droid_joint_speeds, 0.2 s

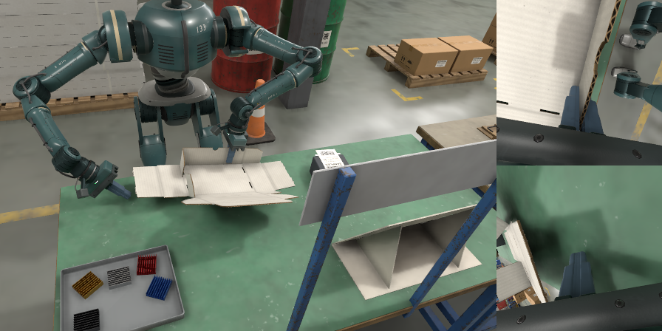R joints 29 64 -45 91 111 -57 7, 453 -276 812, 19 69 -70, -3 -71 -70, 0. L joints 88 37 -111 113 80 -61 -14, 386 93 827, 1 -17 -99, -100 4 -2, 3. Torso joints 379. Base. Camera 1344 -278 1679, -69 32 -65, 36 93 9

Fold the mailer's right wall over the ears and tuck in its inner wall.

[0.11, -0.19, -0.10, 0.08, -0.25, 0.08, 0.29, 1.00, 0.00, -0.01, 0.00, -0.01, 0.00, -0.01, 0.00, 1.00, 0.000, 0.000, 0.000, 0.00]
